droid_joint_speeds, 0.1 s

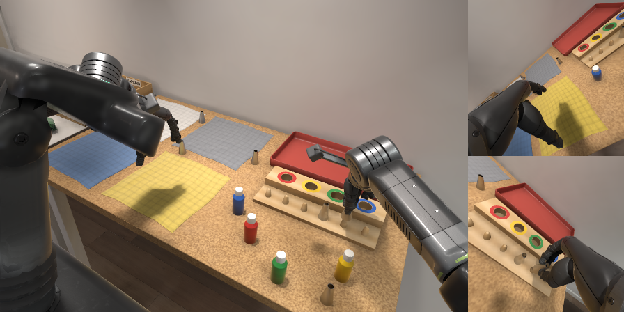R joints 111 44 -88 92 70 -69 45, 646 -201 878, 1 0 -100, 99 11 1, 8, tips 15 34 124, 24 56 125, 6 58 125, -10 43 56, -22 41 51. L joints 114 56 -68 123 78 -98 63, 478 211 969, 0 0 -100, -100 0 0, 96, tips 15 12 123, 23 -106 124, 6 -106 125, -10 -40 66, -21 -39 59. Torso joints 137. Base. Camera 35 -262 1380, 71 43 -56, 54 -84 3

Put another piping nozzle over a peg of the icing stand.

[-0.07, -0.02, -0.02, -0.03, -0.06, 0.07, 0.01, 1.00, 0.000, 0.000, 0.000, 0.000, 0.000, 0.000, 0.000, 0.000, 0.000, 0.000, 0.000, 0.000, 0.000, 0.000, 0.000, 0.00, 0.00, 0.00, 0.00, 0.00, 0.00, 0.00, 0.00, 0.000, 0.000, 0.000, 0.000, 0.000, 0.000, 0.000, 0.000, 0.000, 0.000, 0.000, 0.000, 0.000, 0.000, 0.000, 0.001, 0.000, 0.000, 0.00]
